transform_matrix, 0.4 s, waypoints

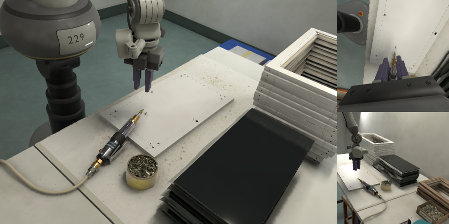R 466 -9 887, 0 0 -100, 90 44 0, 22. Camera 926 -506 1357, -45 63 -64, 75 65 10
matrix: -0.443 0.897 0.002 0.466 0.897 0.443 0.001 -0.009 0.000 0.002 -1.000 0.887; gripper: 0.022

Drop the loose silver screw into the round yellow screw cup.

matrix: -0.248 0.969 0.000 0.468 0.969 0.248 0.000 0.019 0.000 0.000 -1.000 0.817
